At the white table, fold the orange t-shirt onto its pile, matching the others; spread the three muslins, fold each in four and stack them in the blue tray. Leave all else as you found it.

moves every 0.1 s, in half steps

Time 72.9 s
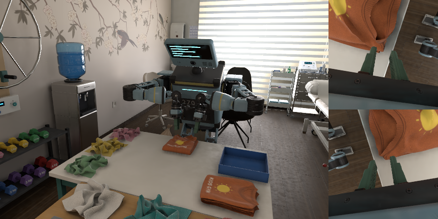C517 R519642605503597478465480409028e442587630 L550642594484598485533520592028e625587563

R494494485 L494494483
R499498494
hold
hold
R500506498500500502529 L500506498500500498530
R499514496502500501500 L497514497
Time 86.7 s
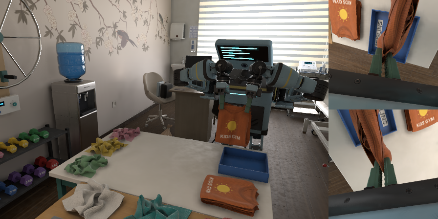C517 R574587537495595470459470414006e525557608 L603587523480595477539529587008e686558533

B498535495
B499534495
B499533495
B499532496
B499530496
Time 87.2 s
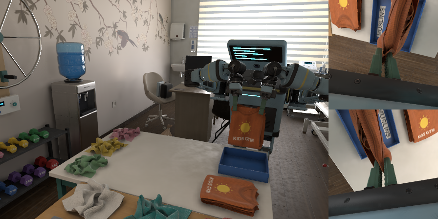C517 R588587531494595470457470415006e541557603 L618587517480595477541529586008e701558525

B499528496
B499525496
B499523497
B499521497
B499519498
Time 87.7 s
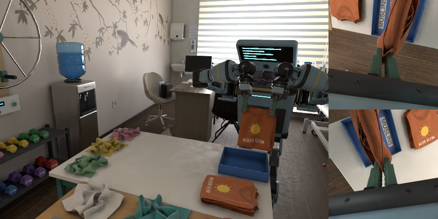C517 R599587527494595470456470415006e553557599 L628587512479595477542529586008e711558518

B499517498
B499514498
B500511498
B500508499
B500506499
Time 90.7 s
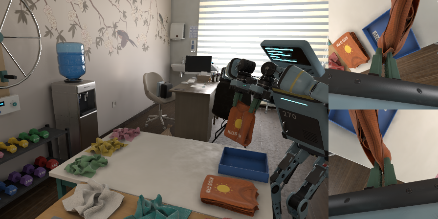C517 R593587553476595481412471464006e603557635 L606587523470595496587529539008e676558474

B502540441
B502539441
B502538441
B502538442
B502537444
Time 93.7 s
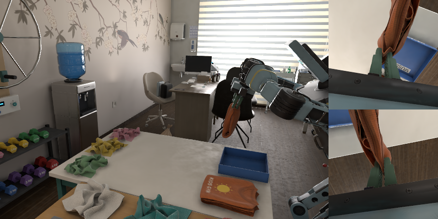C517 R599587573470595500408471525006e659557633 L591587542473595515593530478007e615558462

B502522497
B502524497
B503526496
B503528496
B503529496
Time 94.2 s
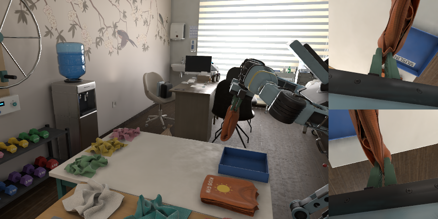C517 R595587562470595500408471526006e655557621 L586587531474595515593529477007e610558450

B503531495
B504533495
B504534495
B504535495
B504537495
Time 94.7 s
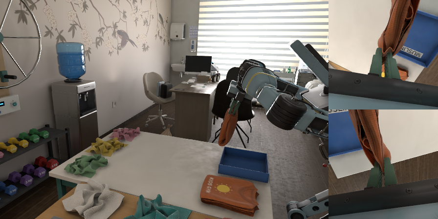C517 R589587547470595501409471528006e651557606 L580587516474595516592529475007e602558436

B504538495
B504538494
B504539494
B504540494
B504540494
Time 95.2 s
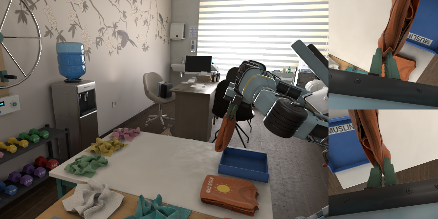C517 R582587530470595501409471530006e645557587 L572587499474595517592529473007e593558418

B504539494
B504539495
B504539495
B504539494
B504538494
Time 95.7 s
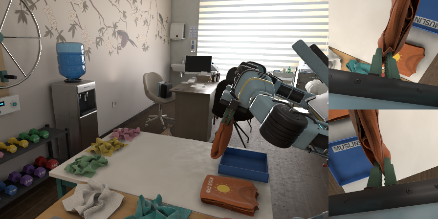C517 R574587513470595502410471532006e639557569 L564587482475595517591529471007e583558401

B504537494
B504536495
B504535495
B504533495
B503532495
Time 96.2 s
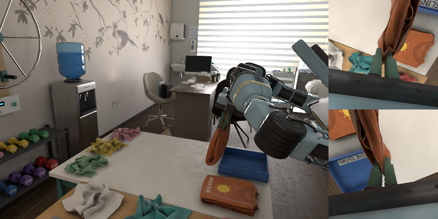C517 R567587498470595503411471534006e633557552 L556587467475595518590529469007e573558385

B503530496
B503528496
B503527496
B502525496
B502522497
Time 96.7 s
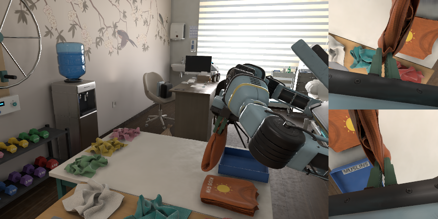C517 R562587486470595503411471535006e628557539 L550587456475595518590529468007e566558373

B502520497
B502518498
B502515498
B501512498
B501510498
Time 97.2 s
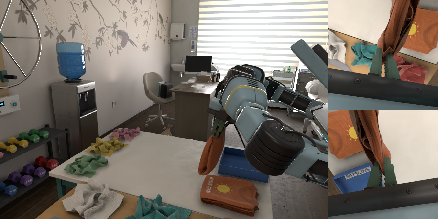C517 R558587479470595503411471536006e625557531 L546587449476595518590529467007e561558366

B501508499
B500505500
hold
hold
hold
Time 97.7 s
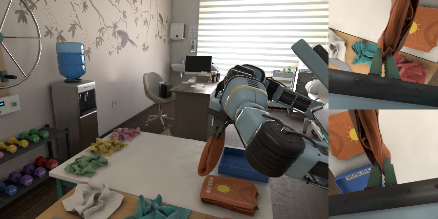C517 R558587478470595503411471536006e624557529 L546587448475595518590529467007e560558364

hold
hold
hold
hold
hold
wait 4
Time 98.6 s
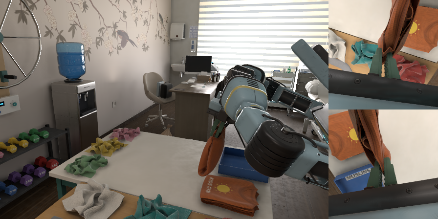C517 R558587478470595503411471536006e624557529 L546587448475595518590529467007e560558364

R492512502 L494512501
R486524503 L486524503
R483532504 L484532502498500499500
R484534502500498498500 L486536501
R488538501 L490538501
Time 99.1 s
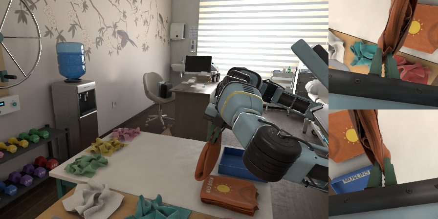C517 R554593479471596503411472535006e623561529 L543593448476596517590529467007e559561365

R492540500 L494542500500498500500
R496544499 L498542499500498498500
R502544500 L501544498
R513544495500500498500 L513544495498500500500
R525542492e507514511 L524544490e495512489
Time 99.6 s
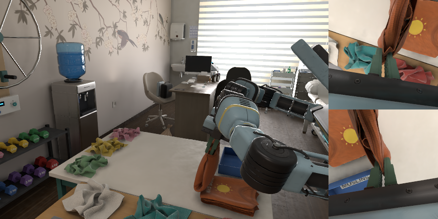C517 R555605478472596503410472535006e622567531 L543605448476596516590528467007e558568363

R532542490 L532540488500500500500
R536538487 L536538487
R534538487 L534538487
R532536488500500500500 L532538488
R532534488 L532534490
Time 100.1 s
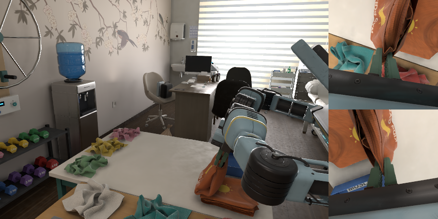C517 R564616475471596503410472535006e624572534 L552616444476596516590528468007e557572359

R531530490 L532532490
R529528493 L529528491
R527524491 L527524491
R523520492 L523520492
R519516495 L519516493
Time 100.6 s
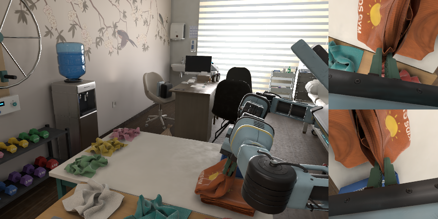C517 R571623472471596503410472535006e626575536 L560623442476596516590528468007e557576358

R512510497 L512508497
hold
L500500500
hold
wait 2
R509504496 L509506496
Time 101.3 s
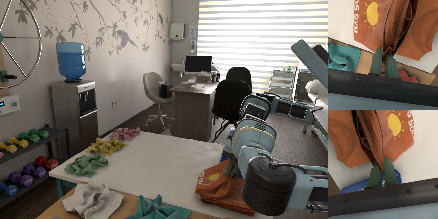C517 R573625472472596503410472535006e626576537 L562624441477596516590528467007e557577358

R519508493e502496501 L519510493
R525514492 L525514492
R527516491 L526516489
R529520491 L528522489e499506496
R528524489 L528524489e499506496
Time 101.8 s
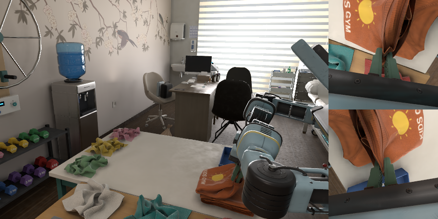C517 R579628470471596503410472535006e627577538 L568629439476596516590528467007e557578357

R526528489 L527526491e500510500
R523530492 L523530492
R521532493 L521532493
R519534493 L519534493
R515532494 L515532494
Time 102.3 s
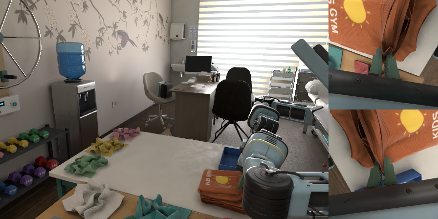C517 R586637468472596503410472535006e627582538 L574637437476596516590528468007e557582357

R512530497 L512532497
R508528498 L508528498
R506524499 L506524499
R504514499 L504514499
hold
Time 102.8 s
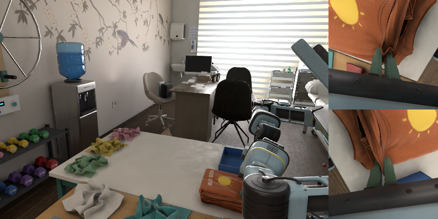C517 R588643467472596503410473535006e627586538 L576643436476596516590528468007e557587357

hold
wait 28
R503502497 L506502499
R509504496 L511504495
R513504495 L513504495
R514504497 L511504495
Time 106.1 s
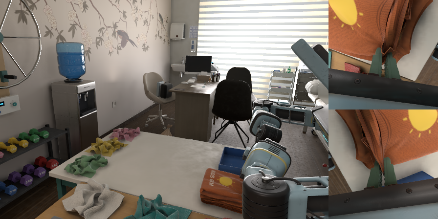C517 R590644466472596503410472535006e627586538 L578644435476596516590528467008e557587358

L508504498
L504504499
R502502500
hold
hold
R506500499500500500523 L505502497500500500523
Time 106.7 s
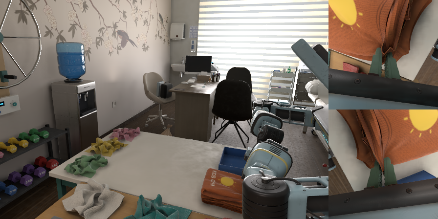C517 R591644466471596503410472535007e627587538 L579644435476596516590528468008e557587358

R509500496 L509502496
R511500495 L511500495
R509500496 L510498498
L506498499
hold
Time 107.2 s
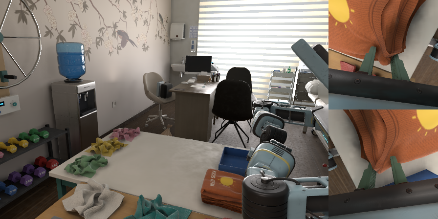C517 R593644465471596503410472535030e626587537 L582644434476596516590528468031e557588358

hold
R506498499500500498510 L504500499500500498510
R512498497 L509500496
R513498495500500498500 L513500495499500496500
R513500495499500496500e498492499 L515498494
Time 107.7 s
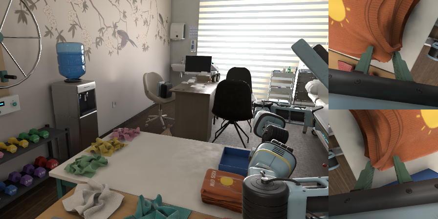C517 R595644464473596503410474535040e626587537 L584644433478596516591526467041e557588358

R515498494499500496500 L517498494497500497500
R517496494499500496500 L517496494497500497500
R519494493499500496500 L517494494499500496500e498488500
R519492493499500496500 L518492491499500496500e498488499
R521488495497498495500 L520488489497500495500
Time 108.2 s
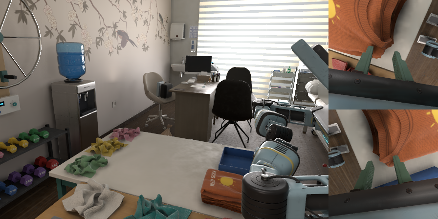C517 R600642462477597501409478535040e626585537 L589642431481597514592522467041e557586359

R524484496496498493500 L521482486496500493500
R526474498498500490500 L521474484498500492500
R525464502498502490500 L518466483498498490500
R518462506496512493500 L508462483498490490500
R511464510497522495500 L500462485498478492500
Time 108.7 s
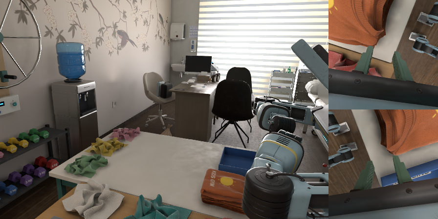C517 R606634463484599499410485541040e627582538 L593634427489599511595514472041e557583357

R507462513499530494500 L497462486499470494500
R505462513497534495500 L497462488499466494500
R503462514497536495500 L495462489499464494500
R504462516497536495500 L493462487499464496500
R504462516499534494500e510470506 L493462487499466496500
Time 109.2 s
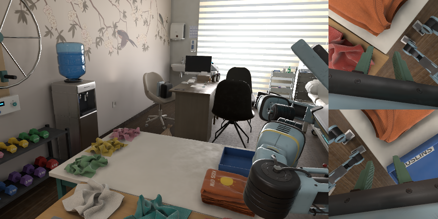C517 R607623467488599501427491568040e629576540 L591623424490599507599510504041e557577354

R502462516499534494500e512466507 L493460487499466494500
R500460516497536495500e512476505 L491460488499464494500
R500462516497534495500e512478507 L489462488499464494500
R500464516497532497500 L487464489499466494500
R496462517497532497500 L487462489499468496500
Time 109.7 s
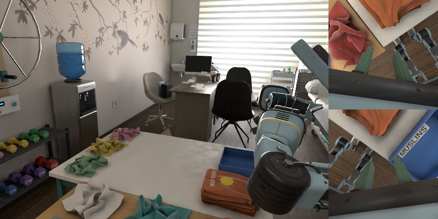C517 R607613471493600502452495588040e633568542 L589612420494600503593505536041e558570351

R494464518499532494500 L485464489499470496500
R494466518499530496500 L483466490499470496500
R494466518499528496500 L482468492499472496500e506476484
R492468518497528497500 L484468494499474496500
R490470519497526497500 L482470494499474496500
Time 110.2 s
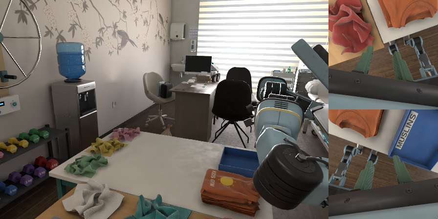C517 R605603476497600501479498598040e637563544 L584603418497600501580502560041e560564347

R490472519499524496500 L482472494499476496500
R490474517499522496500 L480474495499478496500
R489476515500520498500 L482476494499480496500
R489478515500518498500 L483478496500482498500e506484490
R493482512500516498500 L485482498500484498500e508478490
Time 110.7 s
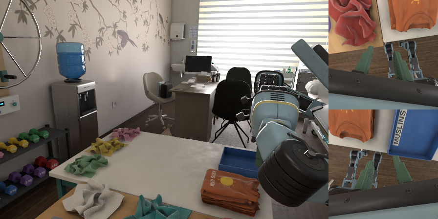C517 R603596480500600500498500600040e639560545 L579596417500600500567500574041e561561344

R496490507 L491488498
L498496499500498500500
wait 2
R500500500
B500498500
B499495501
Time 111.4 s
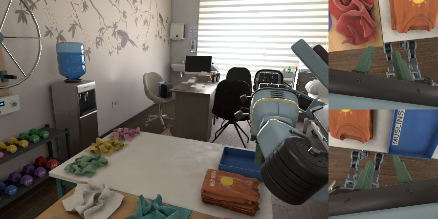C517 R602596481500600501500499600040e639560545 L578596417500600500565500576041e562559344

B499492501
B499489501
B499486502
B498484503
B498482503
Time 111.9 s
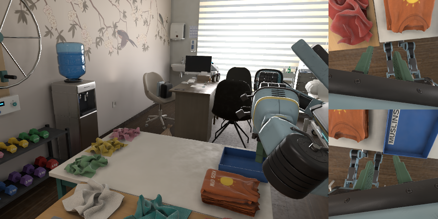C517 R605596486500600501500499600040e641560550 L581596422500600500564500576041e565559349

B498480503
B498478503
B497476503
B497473503
B497471504
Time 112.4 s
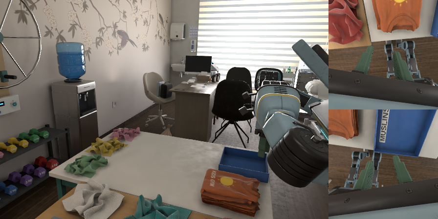C517 R610596497500600501499499600040e646560561 L587596432500600500564500577041e572559359

B497470505
B497468505
B497466504
B496465505
B496464505
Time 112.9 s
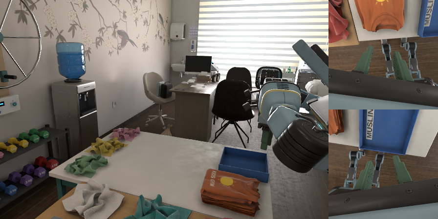C517 R616596512500600501497499600040e651560577 L595596446500600500562500578041e581559373

B496463505
B496462505
B496462506
B496461506
B496461505
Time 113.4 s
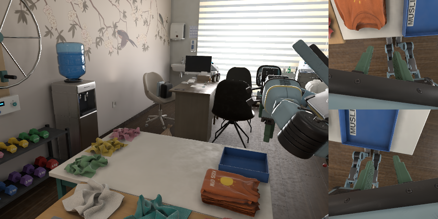C517 R624596529500600501495499600040e657560595 L604596463500600500561500580041e591559390

B496460505
B496460506
B496461506
B496461505
B496462505
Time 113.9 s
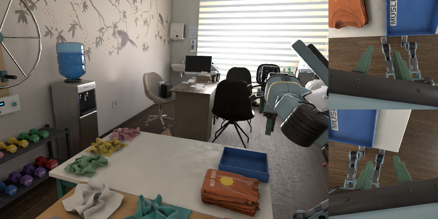C517 R631596547500600501493499600040e663560614 L613596481500600500559500581041e602559407

B496462505
B496463505
B496465505
B497466505
B497467505
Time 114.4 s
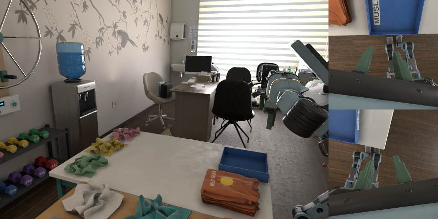C517 R638596564500600501491499600040e669560631 L621596498500600500557500582041e611559424

B497468505
B497470504
B497472504
B497475504
B497477503
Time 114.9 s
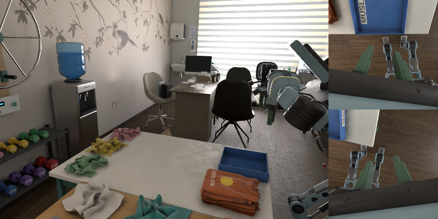C517 R643596578500600500489500599040e672560645 L626596511500600500556500583041e618559437

B498479503
B498480503
B498483502
B498486502
B499488502
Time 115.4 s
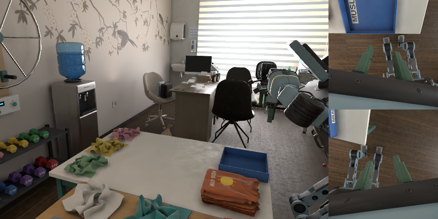C517 R646596587500600500488500599040e675560654 L630596520500600500555500583041e623559445

B499491501
B499493501
hold
B500498500
B500498502
